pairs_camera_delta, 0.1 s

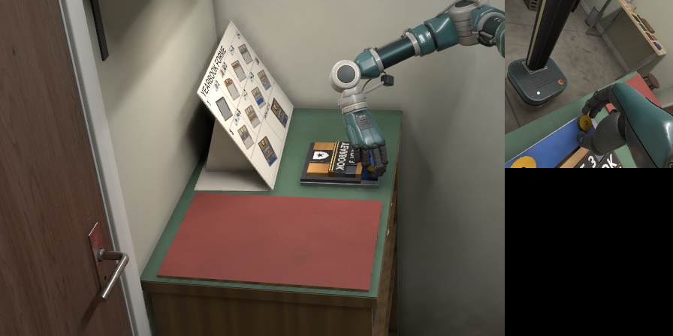R 282 -2 1972, 9 85 53, 34 47 -81, 30, tips 15 25 124, 24 69 126, 7 70 125, -10 40 65, -22 39 59. Base. Camera 1096, -9 -85 -52

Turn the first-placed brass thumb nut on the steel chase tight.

position x=+0 y=+0 z=+0 rotation rx=+0.1 ry=+0.1 rz=+0.0 grip=-4 thumb thumb_x=+0 thumb_y=+2 thumb_z=+0 index index_x=+0 index_y=-4 index_z=+0 middle middle_x=+0 middle_y=-3 middle_z=+0 ring ring_x=+0 ring_y=+0 ring_z=+1 little little_x=+0 little_y=+0 little_z=+0 | base forward=+0 left=+0 turn_left=+0.0
